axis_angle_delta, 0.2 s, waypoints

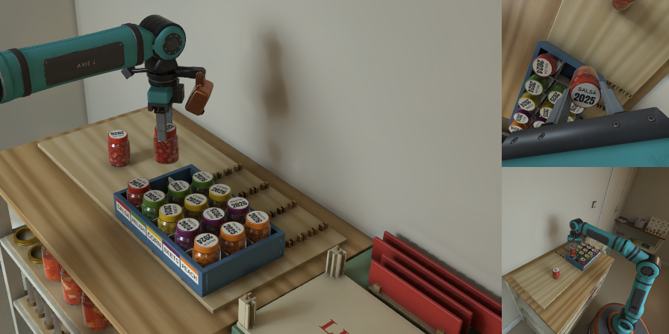R 699 220 199, 0 0 -100, 46 89 0, 49. Camera 371 -1114 946, 32 79 -53, 93 -36 3

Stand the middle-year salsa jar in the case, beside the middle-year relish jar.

position: -2.0 -4.3 0.4; rotation: -0.97 0.24 0.04 0.3; gripper: 3.9
